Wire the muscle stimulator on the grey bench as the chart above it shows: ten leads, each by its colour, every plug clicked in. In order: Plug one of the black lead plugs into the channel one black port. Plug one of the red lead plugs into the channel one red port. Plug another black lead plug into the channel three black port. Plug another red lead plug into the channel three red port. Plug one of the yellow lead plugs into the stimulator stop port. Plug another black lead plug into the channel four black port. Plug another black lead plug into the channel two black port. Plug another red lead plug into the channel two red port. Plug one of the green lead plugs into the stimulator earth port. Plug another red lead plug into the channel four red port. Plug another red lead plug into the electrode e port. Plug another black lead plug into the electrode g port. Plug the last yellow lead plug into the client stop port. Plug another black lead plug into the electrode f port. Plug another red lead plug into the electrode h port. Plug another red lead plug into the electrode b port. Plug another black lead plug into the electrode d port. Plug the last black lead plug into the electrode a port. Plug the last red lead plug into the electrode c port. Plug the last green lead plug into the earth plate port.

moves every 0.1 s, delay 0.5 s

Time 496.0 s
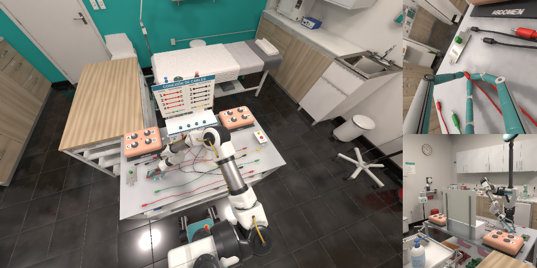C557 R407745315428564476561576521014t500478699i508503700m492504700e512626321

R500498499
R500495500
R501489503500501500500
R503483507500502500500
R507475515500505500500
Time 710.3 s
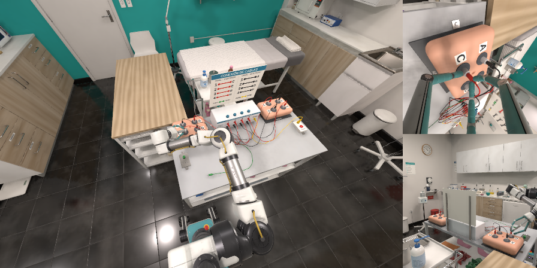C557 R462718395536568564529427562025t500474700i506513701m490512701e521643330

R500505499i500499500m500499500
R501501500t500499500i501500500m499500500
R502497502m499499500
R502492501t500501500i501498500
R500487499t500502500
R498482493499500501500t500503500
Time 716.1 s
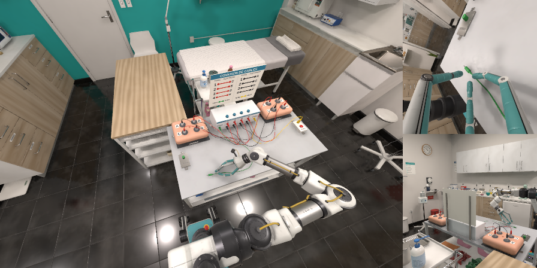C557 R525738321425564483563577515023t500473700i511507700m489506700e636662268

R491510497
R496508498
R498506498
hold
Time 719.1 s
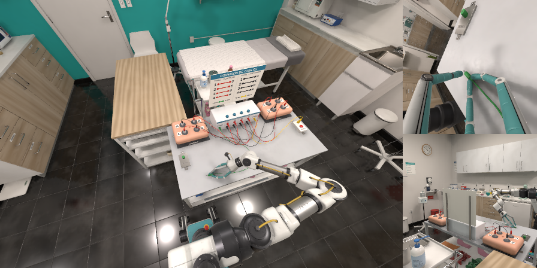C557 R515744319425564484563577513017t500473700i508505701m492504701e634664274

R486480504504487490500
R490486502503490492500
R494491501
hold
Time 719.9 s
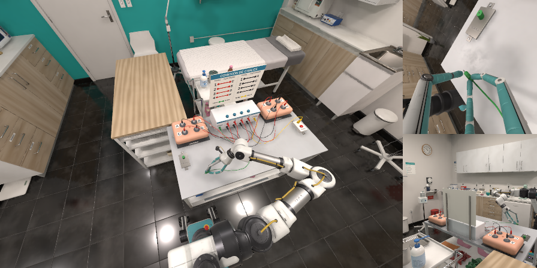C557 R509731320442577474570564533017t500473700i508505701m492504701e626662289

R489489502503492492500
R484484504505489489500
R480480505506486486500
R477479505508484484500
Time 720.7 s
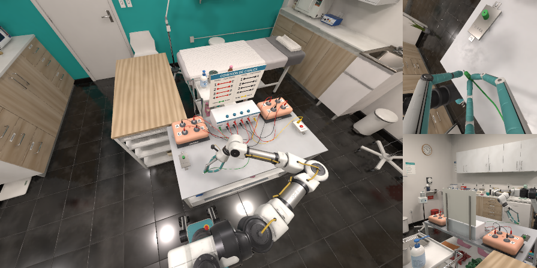C557 R505727321453583472572555543017t500473700i508505701m492504701e618659300

R472482507513486484500
R471483507514487484500
R471485508515487485500
R471486508516487486500
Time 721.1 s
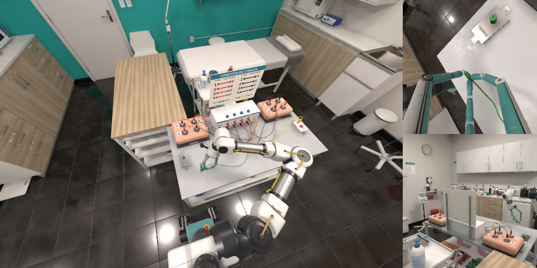C557 R499722324474593474571537560017t500473700i508505701m492504701e603653314

R471488508517487488500
R471490508518486489500
R471493508519486490500
R471495509520486491500
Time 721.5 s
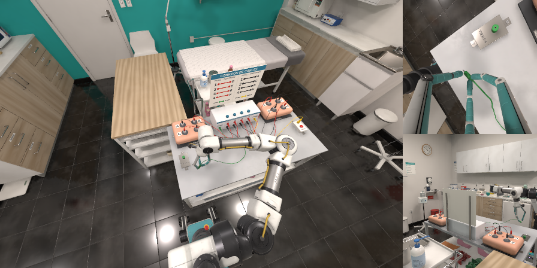C557 R492717327495599486565514575017t500473700i508505701m492504701e584644324

R472498509520486493500e461488504
R474500509519485494500e466489502
R475503509519484495500
R476505510519484496500
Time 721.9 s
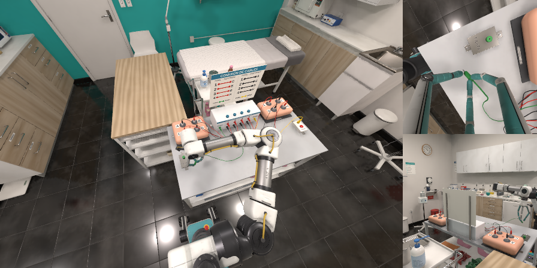C557 R484713331510599505553491584017t500473700i508505701m492504701e566637329

R478509510519483497500
R480512510518483497500
R482516510517482498500
R483520511516483498500
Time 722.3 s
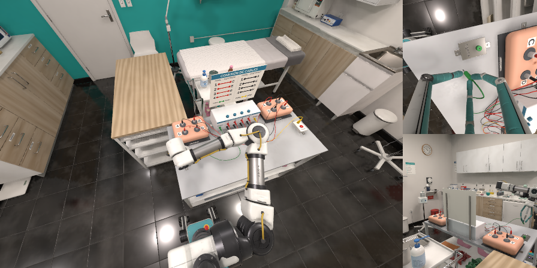C557 R476713337515595528537468587017t500473700i508505701m492504701e554634330

R486523510513485498500
R488525510510488499500
R491522508506492499500
R495517506
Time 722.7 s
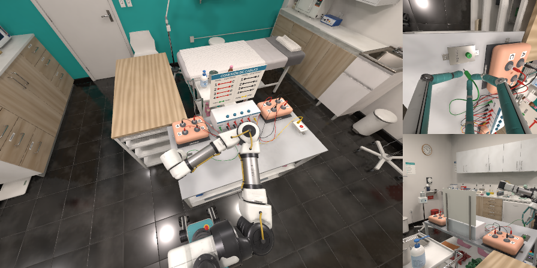C557 R469716342512586550519449584018t500473700i507506701m492504701e546635331

R497509503502498500500
R498504501e500500500
Re501499500
hold
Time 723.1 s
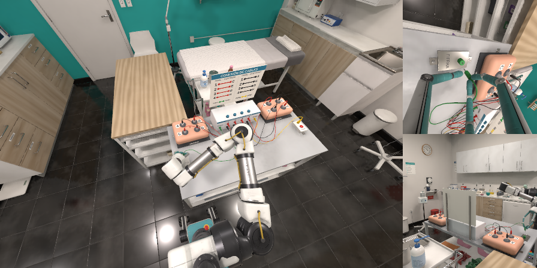C557 R464723347504578563505437578018t500473700i507506701m492504701e543640332

hold
hold
R498499498500500497500
R496500497501500493500
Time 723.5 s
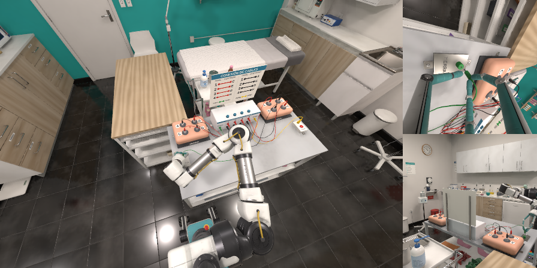C557 R463726348503577564503436576018t500473700i507506701m492504701e542641332

R495501496501500490500
R494503495501500489500
R496504496501500492500
R498505497
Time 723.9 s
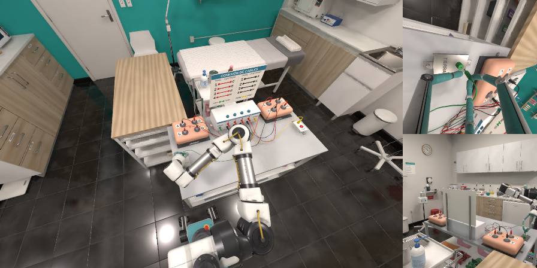C557 R463726348503576564503436576018t500473700i507506701m492504701e542641332

R500505500
R501505501500500499500
R501504502
R501504502
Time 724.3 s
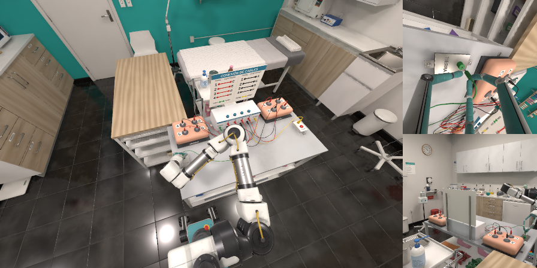C557 R462727347510575565496435576018t500473700i507506701m492504701e534640331

R500504501
R500505500
R499505498
R499505498
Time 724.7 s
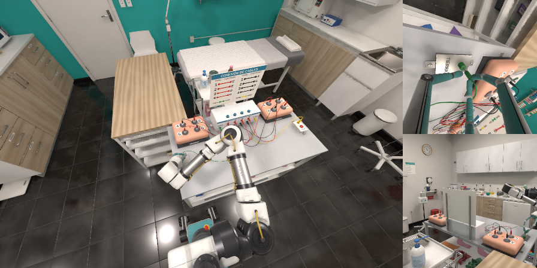C557 R462729348512575565495435576018t500473700i507506701m492504701e533641331

hold
hold
hold
R499503498
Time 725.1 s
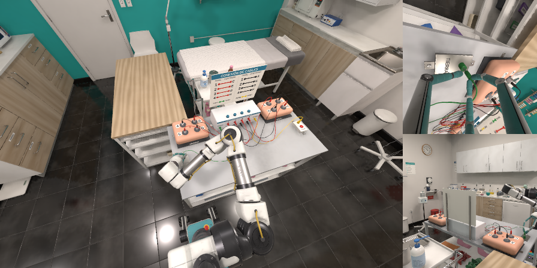C557 R463730348512575565494435576018t500473700i507507701m492504701e533643332

R499505498
R499506497e498502500
R500508497e498503500
R500508497i495497499m506498499e498503500
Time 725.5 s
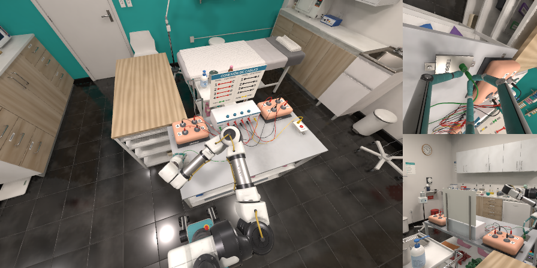C557 R463731348512575566494435575019t500473700i507509701m491505701e533643332

R500510496i495496498m506497498
R500511496m506495498
R500512496i496493498m507493497
R500513496i497491499
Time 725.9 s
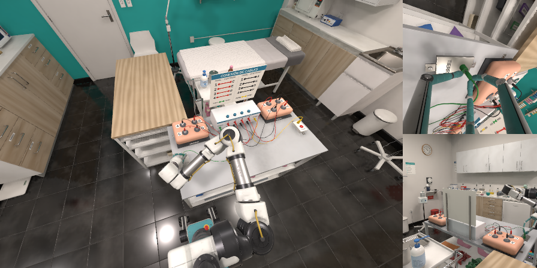C557 R462732348512574566494434575020t500473700i507509701m491506701e532644332

R500513497
R500510497
hold
hold
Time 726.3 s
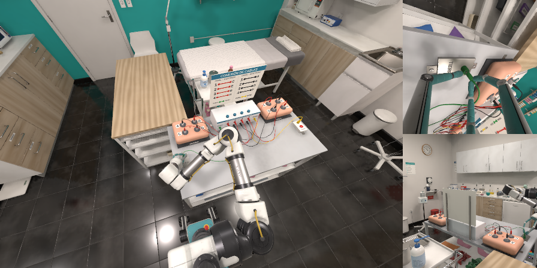C557 R462734348512574566495434575024t500473700i506513701m490510702e531645333

hold
R501507499i499494500m504495499
R501505500i500499500m500499500
R501502501t500499500i501500500m499500500
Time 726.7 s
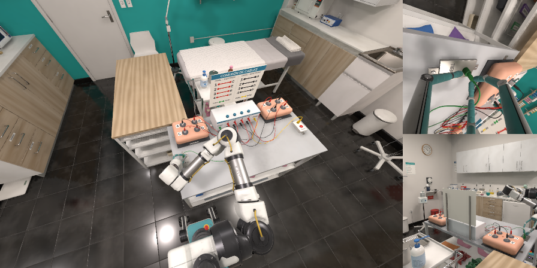C557 R462735347512574567494433574026t500473700i506514701m490511701e530646333

R501497503t500498500i502499500m499499500
R501492502t500499500m499499500
R501488500t500501500
R500483494t500503500
R499478487t500504500i502499500m498500500e502486498
R498470478t500505500i507497499m494500499e498481496
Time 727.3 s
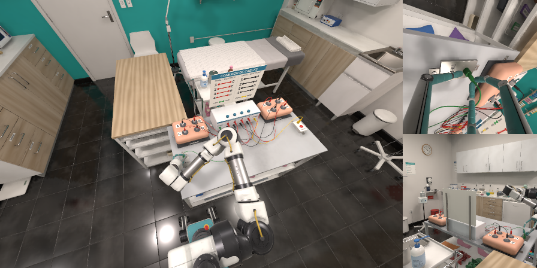C557 R462735347512574566494434575029t500473700i506517701m489513701e531646333

R497462469t500505500i509497499m495499499e493474493
R497455461t500504500i507497499m497498499
R497449457i503498499m500498499e484439477
R498445457t500501500e486430471
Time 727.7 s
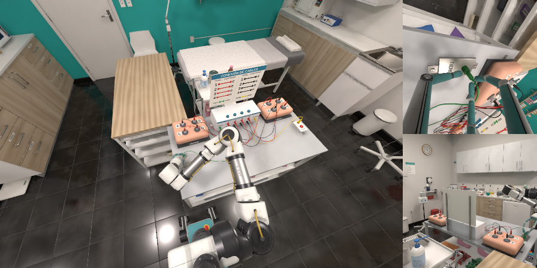C557 R463732346512575565494435576028t500474700i508515702m488513701e532643332

R498444461i500499499e490435470
R499448468e499449474
R499453478e504453474
R500463486e506463478
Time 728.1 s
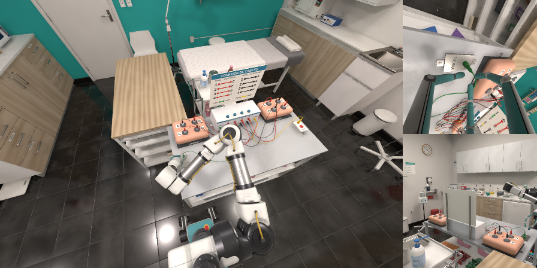C557 R462720336512575565494435576028t500480700i516511700m483511700e529632328

R499473492e506475485
R499485496
hold
hold
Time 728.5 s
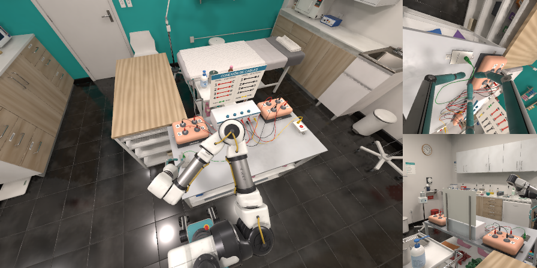C557 R462702325512575566494435575026t500480700i516510699m483510700e527612319

hold
hold
hold
hold
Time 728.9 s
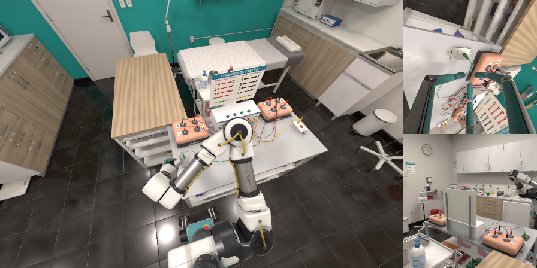C557 R462694322512575565494435576026t500480700i516510699m483510700e528605315

hold
hold
hold
hold
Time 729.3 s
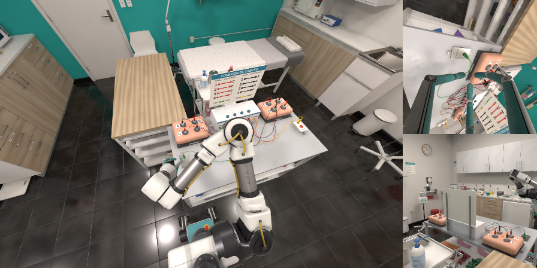C557 R462694322512575565494435576026t500480700i516510699m483510700e528605315

hold
hold
hold
hold
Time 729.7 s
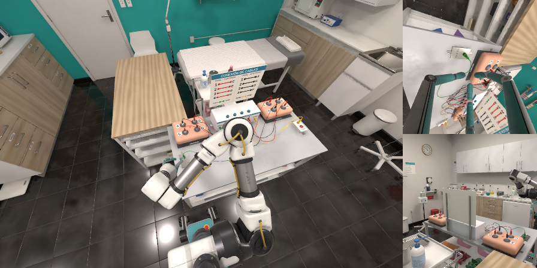C557 R462694322512575565494435576026t500480700i516510699m483510700e528605315

hold
hold
hold
hold
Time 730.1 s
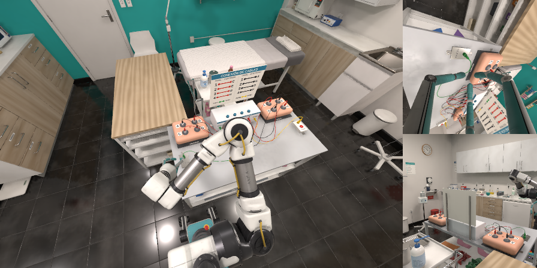C557 R462694322512575565494435576026t500480700i516510699m483510700e528605315

done
